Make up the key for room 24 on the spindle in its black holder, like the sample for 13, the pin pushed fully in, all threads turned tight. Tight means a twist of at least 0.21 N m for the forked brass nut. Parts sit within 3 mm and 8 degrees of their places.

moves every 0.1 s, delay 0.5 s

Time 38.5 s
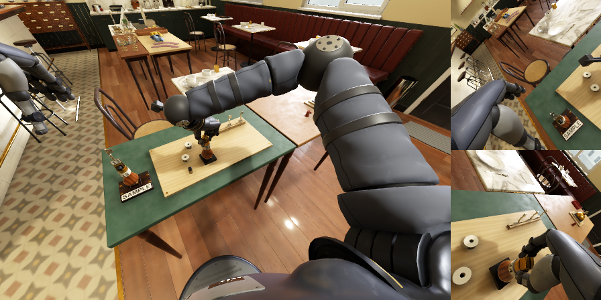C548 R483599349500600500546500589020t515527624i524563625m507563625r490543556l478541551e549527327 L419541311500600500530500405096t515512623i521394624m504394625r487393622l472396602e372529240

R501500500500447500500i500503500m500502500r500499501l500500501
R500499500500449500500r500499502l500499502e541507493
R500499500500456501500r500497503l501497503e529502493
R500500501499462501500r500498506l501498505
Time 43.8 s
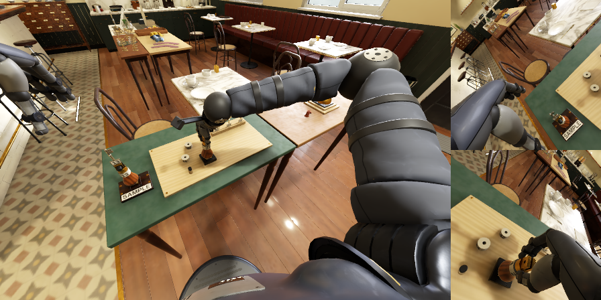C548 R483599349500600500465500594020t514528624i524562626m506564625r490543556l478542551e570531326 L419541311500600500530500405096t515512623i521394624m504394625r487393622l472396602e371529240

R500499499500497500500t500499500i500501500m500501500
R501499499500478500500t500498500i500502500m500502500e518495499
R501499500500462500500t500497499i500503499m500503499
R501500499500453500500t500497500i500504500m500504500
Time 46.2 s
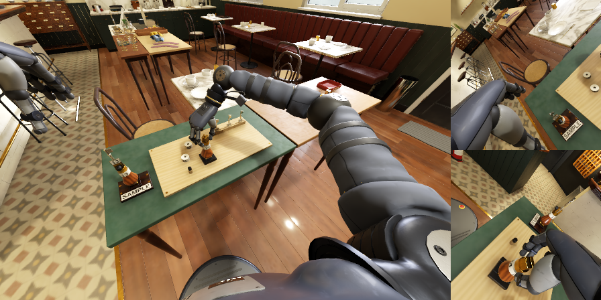C548 R483599349499600499438499422030t515524624i524569625m506570625r490540566l479539560e559556331 L419541311500600500530500405096t515512623i521394624m504394625r487393622l472396602e371528240

Rt500504499i499499499m500499499
Rt501511498i499498499m500497498r500500499l500500499
Rt501516496i499496498m500494498r500500497l501500497
R500499500500501500500t501514497
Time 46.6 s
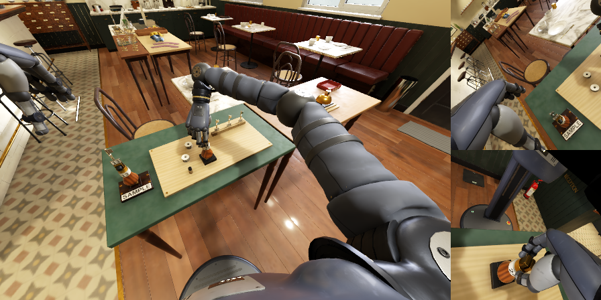C548 R483599349499600499492499400023t515527625i524564625m506565626r490540566l479539560e546554331 L419541311500600500530500405096t515512623i521394624m504394625r487393622l472396602e372529240

R500499500500510500500t500510498m500495499r500500497l501501497
R501500500500522500500m500495498r500500497l501500498
R501500500500535500500l500500498e535502502
R501500500500546500500r500500497l500500498
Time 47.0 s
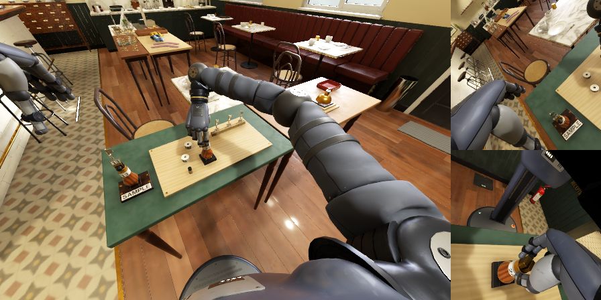C548 R483599349500600500496500400021t515527624i524563625m506563625r490540566l478539559e544553331 L419541311500600500530500405096t515512623i521394624m504394625r487393622l472396602e371529240

R501500500500551500500t502512497i499494499m500494498l500500498e554501496
R500500500500553500500t502514496m500494497r500501497l500501498
R500500500501552500500i499494498m500493497l500501498e547492491
R500500500501550501500i499493498r500501498l500501498
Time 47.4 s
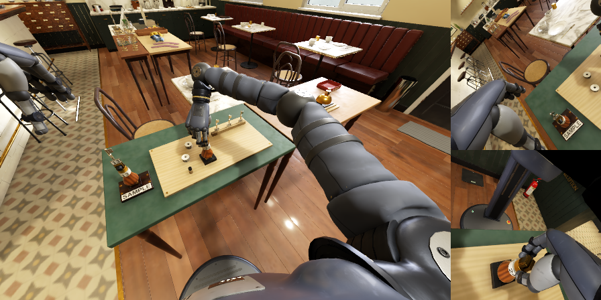C548 R483599349500600500473500404020t514528624i524563625m506563625r490540562l479540556e553554331 L419541311500600500530500405096t515512623i521394624m504394625r487393622l472396602e371529240

R500499500500545501500t502514496e530474490
R500499500500540501500t502512497i499494498m500494498r499501499l500501499e517458491
R500500500500537500500t502510497i499495498m500495498r499501499
R500499499500536500500t502509498i499496499e501469494
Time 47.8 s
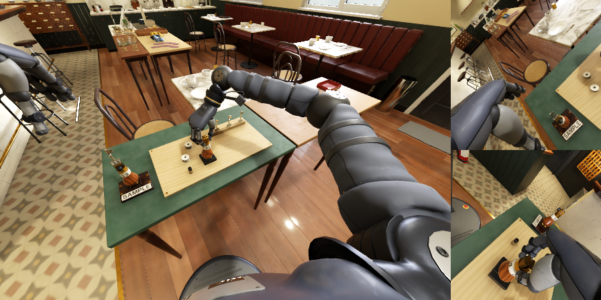C548 R483599349501600500413501450020t514528624i524563626m506563625r490541558l479540553e574553329 L419541311500600500530500405096t515512623i521394624m504394625r487393622l472396602e371529240

R500499499500535500500r500501499
R500500499500534500500t502511497i499495499
R500500500500537500500t502513497i499494498m499494498
R500500500500540500500t502514496i499493498m499493497
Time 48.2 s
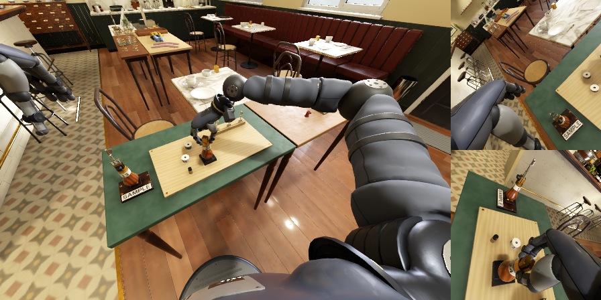C548 R483599349500600500400500507020t515528624i524562625m506563625r490541557l478541551e582543326 L419541311500600500530500405096t515512623i521394624m504394625r487393622l472396602e371529239

R500500500500544500500e471490505
R499500500500548500500
R499500500500552500500e453491506
R500500500499553499500
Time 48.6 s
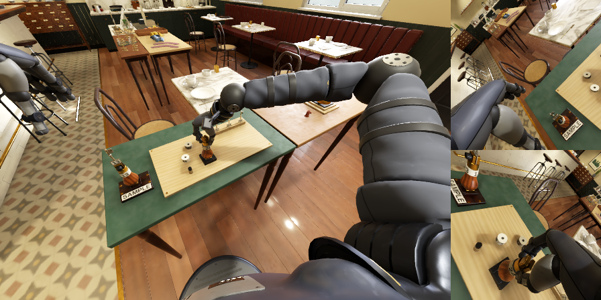C548 R483599349500600500417500556020t515528624i524563625m506563625r490542556l478542551e581533324 L419541311500600500530500405096t515512623i521394624m504394625r487393622l472396602e371529240

R500499499499549499500
R500499499500539499500e464500500
R500500499500525499500t501508498i499496499m500496499
Rt500501500i500499500m500499500
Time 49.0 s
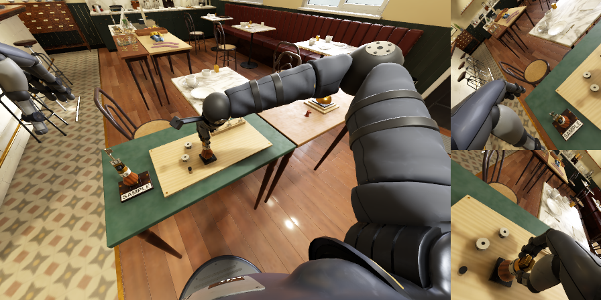C548 R483599349500600500469499595019t515528624i524563625m505563625r490543556l478542551e569529326 L419541311500600500530500405096t515512623i521394624m504394625r487393622l472396602e371529240

R500499499499493500500t500499500i500501500m500501500
R500500499499474500500t500498500i500502500m500502500
R500500499500460500500t500497500i500504500m500504500e535497499
R501500500500451500500t500497500
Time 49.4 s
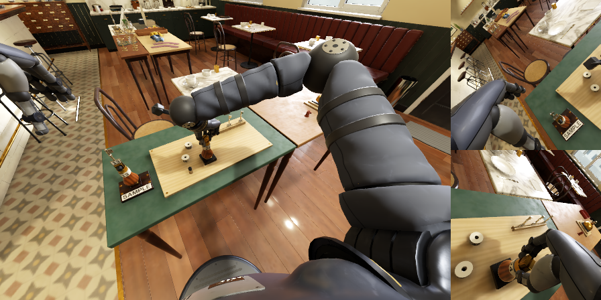C548 R483599349500600500538500592019t515528624i524563625m505563625r490543556l478542551e551528327 L419541311500600500530500405096t515512623i521394624m504394625r487393622l472396602e372529240

R501500500500448500500t500498500e550505496
R501500500500448501500i500502500r500499502l500499501
R500500500500450501500i499502500m500501500r500497503l500500503e540504492
R500500500500456500500m501501500r500498506l500499503
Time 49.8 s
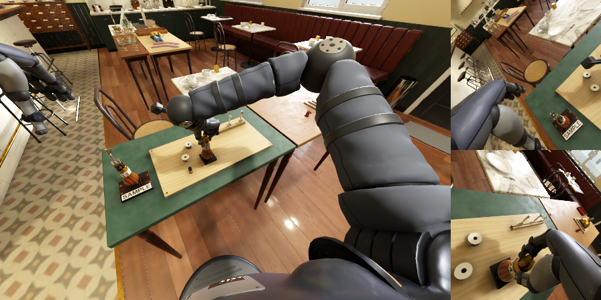C548 R483599349501600500522500598024t515526624i525565626m505565625r490543556l478542551e557527327 L419541311500600500530500405096t515512623i521394624m504394625r487393622l472396602e372529240

R500499500499462500500r500499504l501498506
R500500500499465501500r500500503e513508498
R500500501500466501500r500500502l500500503
R500500501500466501500r500500502l500500502e505530505
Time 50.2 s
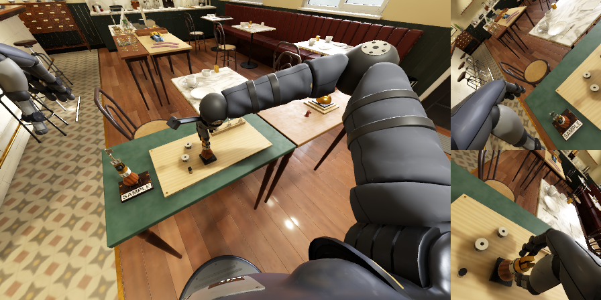C548 R483599349501600500455500589029t515524624i525568626m505568625r490542556l478542551e572529326 L419541311500600500530500405096t515512623i521394624m504394625r487393622l472396602e371529240

R500500501500465500500r500500502e503543507
R501501501500462500500r500500502e494547508
R501500500500457500500r500500502
R500501500501452500500
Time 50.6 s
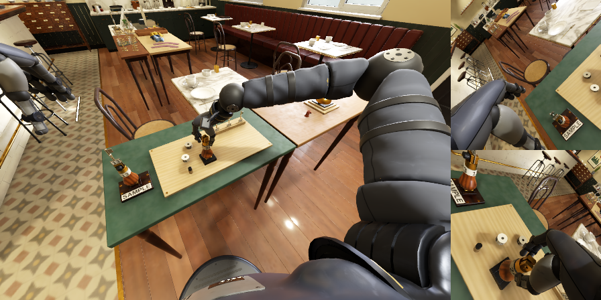C548 R483599349500600500412500547030t515524624i524569626m506569625r490540562l479539557e581531324 L419541311500600500530500405096t515512623i521394624m504394625r487393622l472396602e371529240

R499500500501448500500
R499500500500446500500e451504509
R499500500500446500500
R500500500501448500500t500505500i500494500m500495500
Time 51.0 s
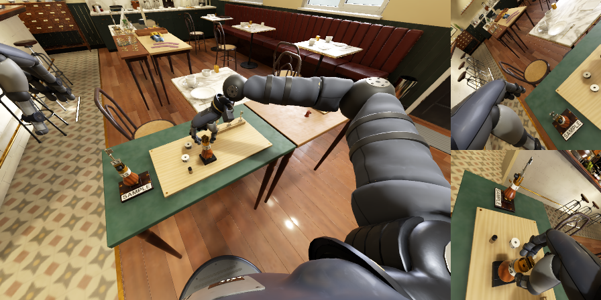C548 R483599349500600500400500495030t515524624i524570626m506569625r490540565l478539559e581548326 L419541311500600500530500405096t515512623i521394624m504394625r487393622l472396602e371529240

R500500500501452499500
R500499500501465499500t500505500i500493500m500495500e463493499
R500499500501484499500t500499500i500493500m500499500
Rt500504499i500497499m500498499
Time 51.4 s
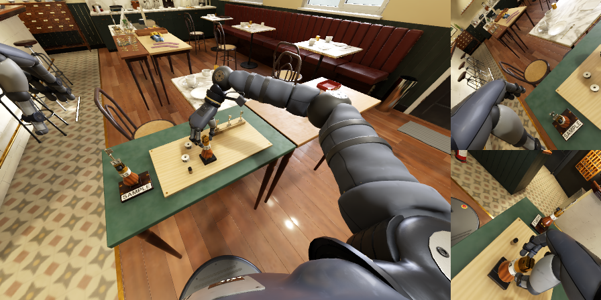C548 R483599349499600500432499427030t515524624i524570626m506569625r490540566l478539559e565554331 L419541311500600500530500405096t515512623i521394624m504394625r487393622l472396602e371529240

Rt501510497i499495498m500496498r500501498l501500499
Rt502517496i499494498m500494498r500500497l501500497
R500500500i499493498r500500497
Rt501512497m500495498r500500497l501500497
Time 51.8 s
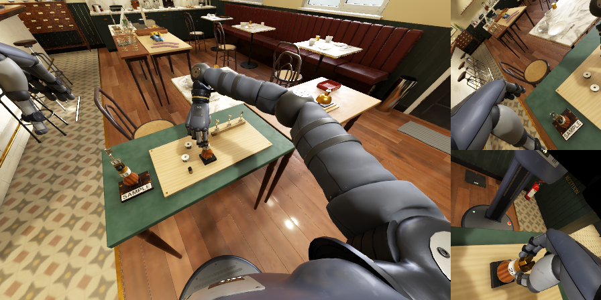C548 R483599349499600499493499400023t515527625i524564626m506565626r490540566l478539559e545553331 L419541311500600500530500405096t515512623i521394624m504394625r487393622l472396602e372529240

R501500500500507500500t501509498i499494498m499496499r500500497
R501500500500518500500r500500497l500500498
R500500500500531500500r500500497l500500498
R500500500500543500500l500500498e543503501
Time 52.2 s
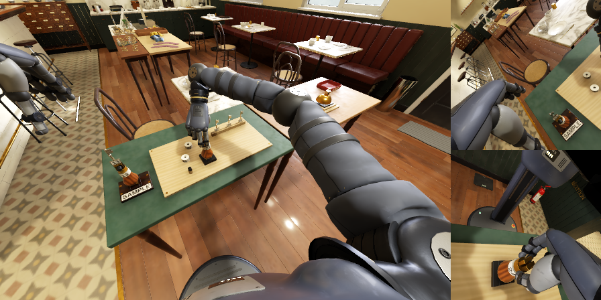C548 R483599349499600500496499400021t515527624i524563626m506563625r490540564l479539558e544553331 L419541311500600500530500405096t515512623i521394624m504394625r487393622l472396602e371529240

R501500500500550500500t502511497m500496498r500501498l500501498
R501500500500553500500e554497494
R500500500500552500500t503512497i498493498r500501498l500501499
R500500499500551501500t503513497m500495498l500501499e542488490
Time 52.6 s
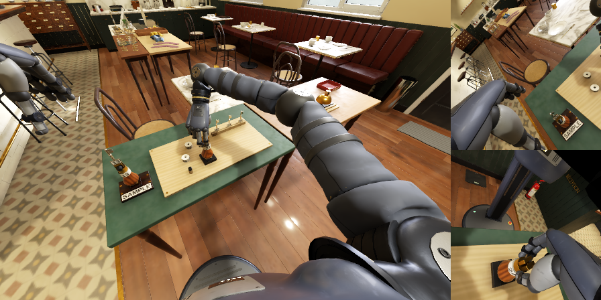C548 R483599349500600500484500401021t514527624i524563626m506563625r490540560l479539555e548554331 L419541311500600500530500405096t515512623i521394624m504394625r487393622l472396602e372529240

R500499499500547501500t503514496i498492497m500494498r499501499e532476490
R500499499500540501500l500501499e519463491
R499500499500536500500r500502499e509455491
R500500499500535500500
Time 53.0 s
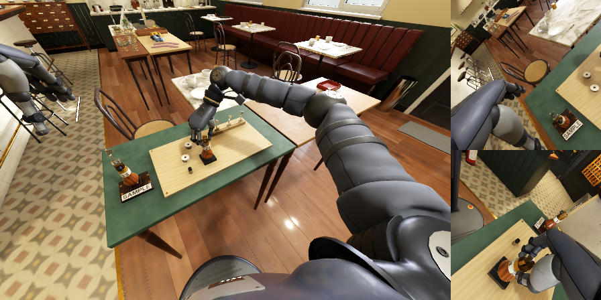C548 R483599349501600500422501437021t514528624i524563626m506563625r490541558l479540552e568554330 L419541311500600500530500405096t515512623i521394624m504394625r487393622l472396602e371529240

R500499499500534500500
R500500500500533500500
R500500500500534500500
R500500500500538499500
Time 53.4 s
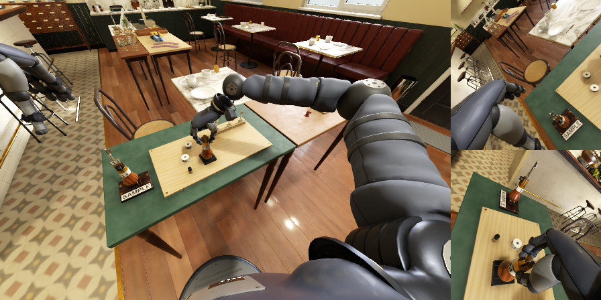C548 R483599349500600500400500502020t515528624i524563625m506563625r490541557l478541551e581544326 L419541311500600500530500405096t515512623i521394624m504394625r487393622l472396602e371529240

R499500500501542499500
R499500501501546499500
R499500501500550499500e456492506
R499500501500553499500
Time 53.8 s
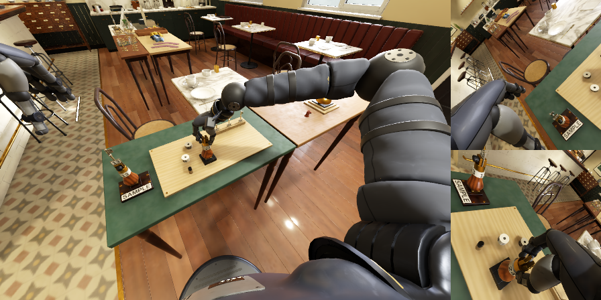C548 R483599349500600500417500556020t515528624i524564625m506563625r490543556l478542551e580529323 L419541311500600500530500405096t515512623i521394624m504394625r487393622l472396602e371529240

R499500500501553499500e448495502
R499500499501544499500
R500500499500533499500t502512497i499493498m500496498
R500500500499518499500t501505499i500497499m500498499
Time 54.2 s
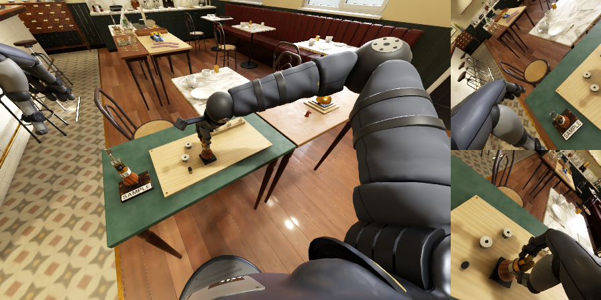C548 R483599349500600500469500595020t515528624i524564625m506563625r490543556l478542551e566526326 L419541311500600500530500405096t515512623i521394624m504394625r487393622l472396602e371529240

R500500500499503499500t500499500i500501500m500501500
R500500500500484500500t500498500i500502500m500502500
R500500500500466500500t500497500i500503500m500503500e529497500
R501500500500454500500t500497500i500503500m500503500
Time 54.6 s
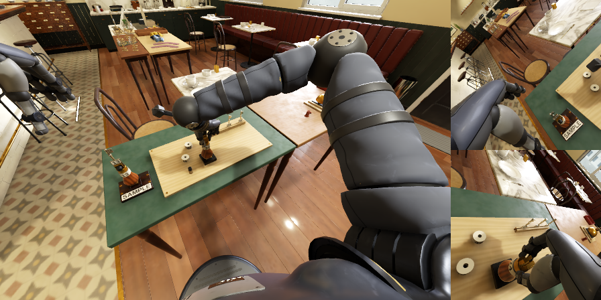C548 R483599349500600501537499593020t515528624i524564625m506563625r490543556l478542551e549525327 L419541311500600500530500405096t515512623i521394624m504394625r487393622l472396602e372529240

R501500500500449500500t500499500e548502497
R501500499500447500500
R500499499500448500500i500501500m500502500r500498504l500498504e544508494
R500499500500454501500i500501500r500499504l500499503e532502493
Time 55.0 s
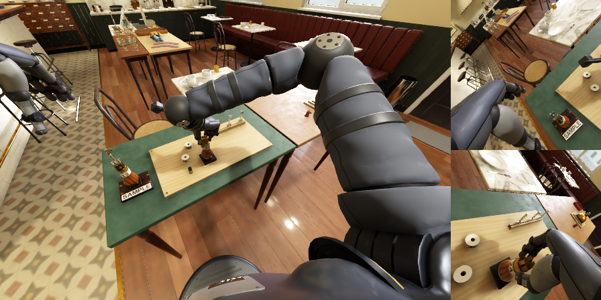C548 R483599349500600500530500595024t514526624i524565625m506565625r490543556l478542551e554525327 L419541311500600500530500405096t515512623i521394624m504394625r487393622l472396602e372529240

R500500501500461501500r500499503l501497504
R500500501500465501500t501500500r500499505l501498503
R500500501499466500500r500499505l501498503
R500499501500467500500r500499505l500500502
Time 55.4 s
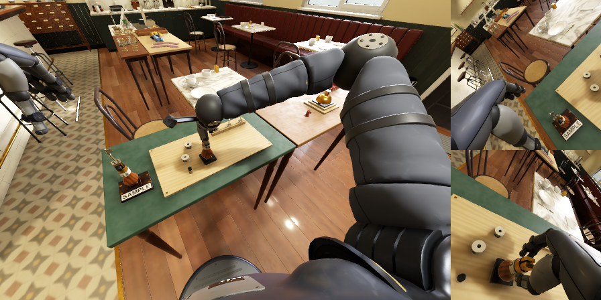C548 R483599349501600500464500593029t514524624i524568625m506567625r490543556l478542551e569527326 L419541311500600500530500405096t515512623i521394624m504394625r487393622l472396602e371529240

R500500500500467501500r500500502l500500502e506535506
R500500500500465501500r500500502e502547508
R501501501500460500500e490543509
R501501501501456500500l500501501
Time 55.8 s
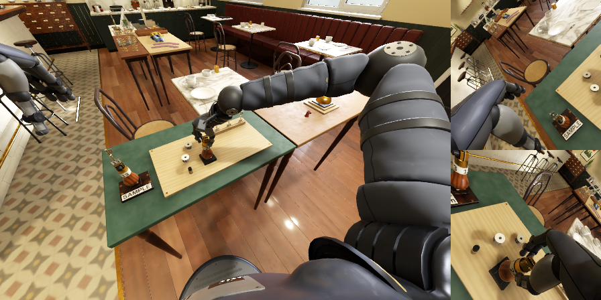C548 R483600349500600500412500548030t515524624i524569625m506569625r490541562l479538556e581530324 L419541311500600500530500405096t515512623i521394624m504394625r487393622l472396602e371529240

R500500499501452500500
R499500499500448500500
R499500500500445500500e448505509
R499501500500445500500t500502500i500497500m501499500
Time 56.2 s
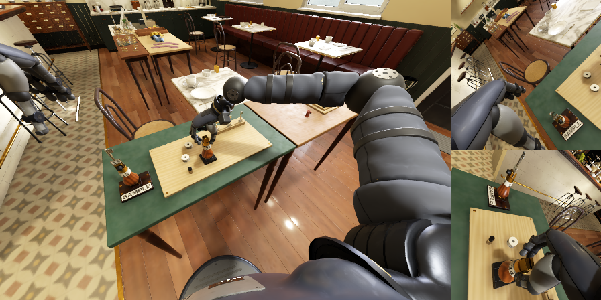C548 R483599349500600500400500498030t515524624i524569625m506569625r490540566l479538558e580547327 L419541311500600500530500405096t515512623i521394624m504394625r487393622l472396602e371529240

R500500500501449499500t500504500i500495500m501496500
R500500500501455499500i500495500
R500499500501471499500t500499500i500495500m500496500e470495498
R500499500501489499500i500494500m500496500
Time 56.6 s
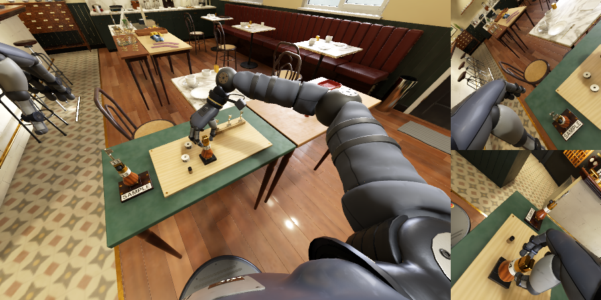C548 R483599349499600500428499430030t515524624i524569625m506569625r490540566l478539559e563553331 L419541311500600500530500405096t515512623i521394624m504394625r487393622l472396602e371529240

Ri500499500m500496500
Rm500496500
Rt500502500i499497499m499500500
Rt500508499i499494499m499498499r500500499
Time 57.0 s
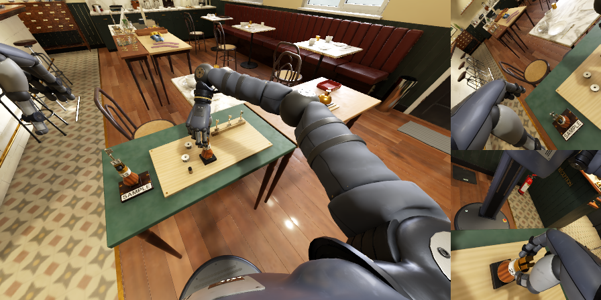C548 R483599349499600498492498400024t516527624i524565626m507566625r490540566l478539559e545553331 L419541311500600500530500405096t515512623i521394624m504394625r487393622l472396602e372529240

Rt500512497i499493498m500496498r500500497l501500497
R501501501t500509498i499495499m500497499
Rt500509498i499494498m500497499r500500497
Ri499493498m500496498r500500497l501500498
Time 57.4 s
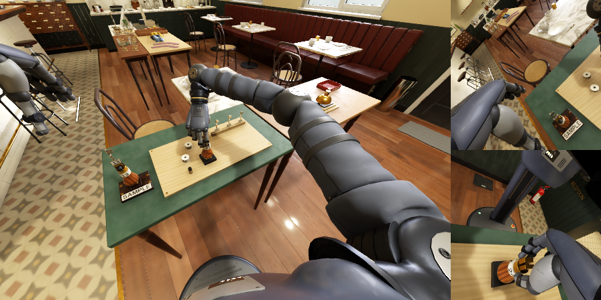C548 R483599349499600499496499400024t515524624i524563626m507563625r490540566l478539559e544553331 L419541311500600500530500405096t515512623i521394624m504394625r487393622l472396602e371529240

Rt501509498l500500498
Rt501510498r499500497l500500498
R500500500501504500500r499500497l500500498
R500500500500514500500i498493498l500501498
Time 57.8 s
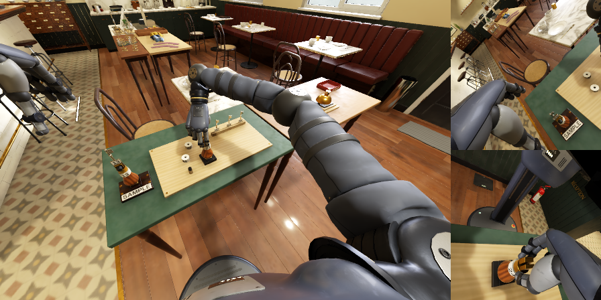C548 R483600349500600499496499400021t515526624i524561626m506562625r491540564l479539557e544553331 L419541311500600500530500405096t515512623i521394624m504394625r487393622l472396602e371529240

R501500500500526500500t501511498r500501497l500501498e527501502
R501500501500540500500i498493498m500496499
R501500501500549500500t502512497i498492497m500495498l500501499e551500499
R501500500500552500500t503513496m500494498r500501499l500501499
R501500500500553500500l500501499
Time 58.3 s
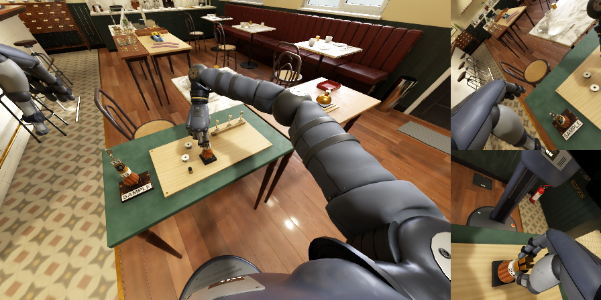C548 R483600349500600500491500400020t515526624i525561626m506562624r490540559l479539554e546553331 L419541311500600500530500405096t515512623i521394624m504394625r487393622l472396602e371529240

R500500500501552501500t503513497r500501499e545489490
R500500500501549501500r500501499e537479489
R500500500500543501500e523473491
R500500500500538501500
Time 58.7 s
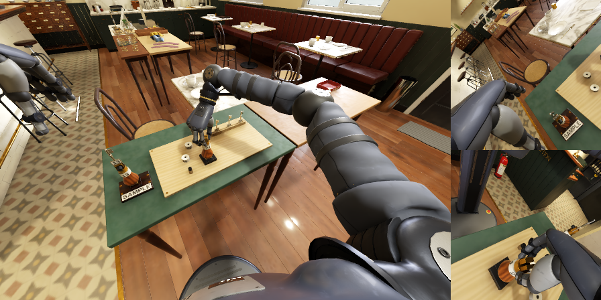C548 R483599349501600500434500425020t514527624i524561625m507562625r490541557l478541552e566553330 L419541311500600500530500405096t515512623i521394624m504394625r487393622l472396602e371529240

R500500500500536500500
R501500500500536500500
R500500499500536500500e494478498
R500500499500536500500
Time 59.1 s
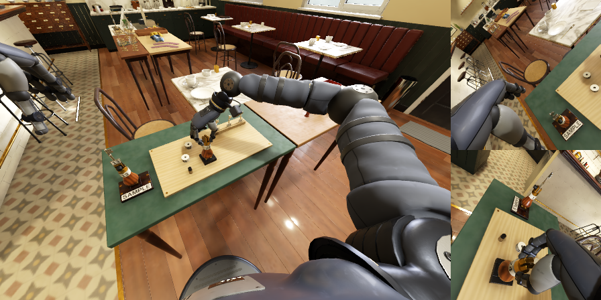C548 R483600349500600500401500483020t515526624i524561625m507562624r490542556l478542551e579548327 L419541311500600500530500405096t515512623i521394624m504394625r487393622l472396602e371529240

R500500500500539500500e483485502
R500500500500542500500
R500500500500546500500
R500500500499550500500e457493507
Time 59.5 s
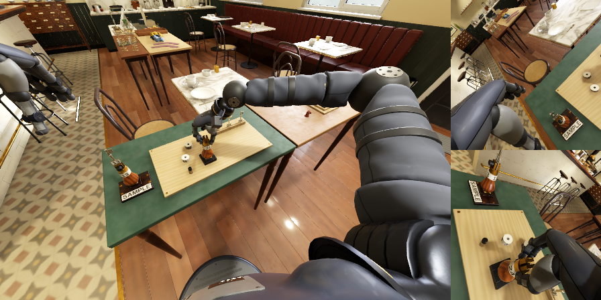C548 R483600349500600500410500544020t514526624i524561625m507562625r490542556l478542551e582536324 L419541311500600500530500405096t515512623i521394624m504394625r487393622l472396602e371529240

R499500500499553500500
R499500500500553499500e449497504
R499499499500544499500
R500499498500532499500t503511497i499493498m499495498r500501500
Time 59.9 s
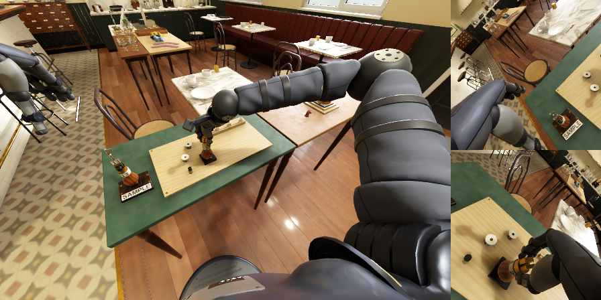C548 R483599349500600501452499588020t514526624i524561625m507562625r490542556l478542551e572531326 L419541311500600500530500405096t515512623i521394624m504394625r487393622l472396602e371529240

R500500499499517500500t501505499i500497499m500498499
R500500499499503500500t500499500i500501500m500501500r500499500
R500500499499484500500t500498500i500502500m501502500r500499500e512495499
R500500499500466500500t500497500i499503500m500503500
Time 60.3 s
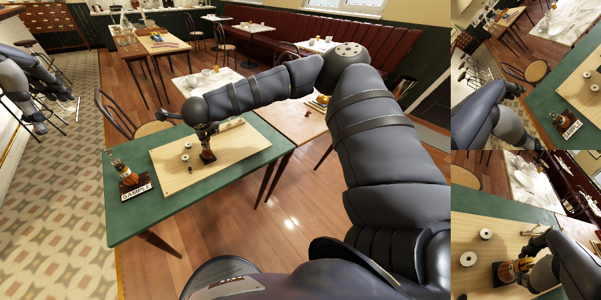C548 R483600350500600501518500598020t514526624i524561625m507562625r490542556l478542551e557530328 L419541311500600500530500405096t515512623i521394624m504394625r487393622l472396602e371529240

R501499500500454500500t500496500i499503500m500503500
R501500500500449500500t500498500e548502496
R501500500500447500500t500501500i500501500
R500500499500448500500i500504500m500502500r500499502l500499501e544508493
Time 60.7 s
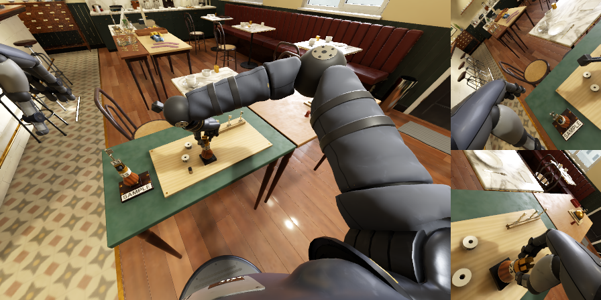C548 R483600349500600500542500591023t514525624i524562626m506563625r490542556l478542551e551530328 L419541311500600500530500405096t515512623i521394624m504394625r487393622l472396602e371529240

R500499499500453501500m500502500r500498503e533502492
R500499500499460501500m500502500r500499506l501498505
R500499501499464501500r500499504
R500500501500465501500l500499503
